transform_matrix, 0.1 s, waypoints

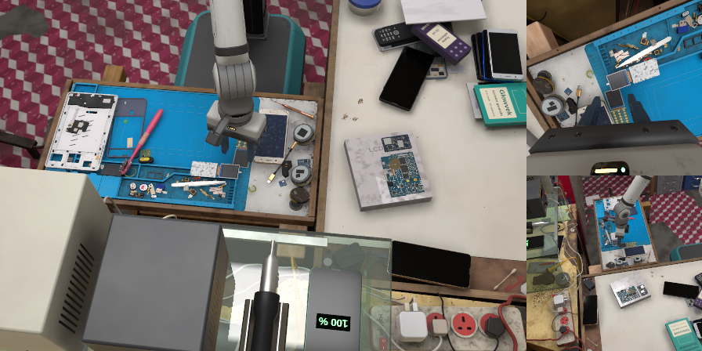R 682 127 48, 11 -2 -99, -25 -97 0, 49. Camera 1295 282 1115, -46 -8 -88, -11 99 -3
matrix: 0.961 -0.254 0.108 0.682 -0.253 -0.967 -0.023 0.127 0.110 -0.005 -0.994 0.048; gripper: 0.049

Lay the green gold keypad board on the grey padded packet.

matrix: 0.961 -0.256 0.108 0.683 -0.255 -0.967 -0.025 0.127 0.111 -0.004 -0.994 0.045
